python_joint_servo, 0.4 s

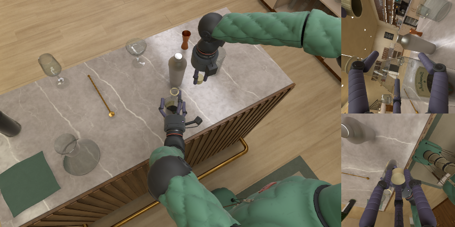R joints -18 48 8 69 -21 63 -113, 625 -8 323, 0 0 -100, -61 -79 0, 32. L joints 15 41 56 72 134 71 -54, 644 74 206, 86 -51 -1, -36 -61 -71, 93. Torso joints 468. Camera 264 341 1047, 35 -23 -91, -48 -87 4
right.servo_j([-0.317, 0.839, 0.145, 1.205, -0.374, 1.094, -1.976])
right.gripper.move(0.032)
left.servo_j([0.260, 0.708, 0.972, 1.249, 2.340, 1.241, -0.942])
left.gripper.move(0.093)
torso.move(0.468)

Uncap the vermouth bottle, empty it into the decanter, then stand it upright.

right.servo_j([-0.243, 0.810, 0.199, 1.258, -0.408, 0.999, -1.644])
right.gripper.move(0.001)
left.servo_j([0.261, 0.696, 0.975, 1.260, 2.348, 1.243, -0.940])
left.gripper.move(0.084)
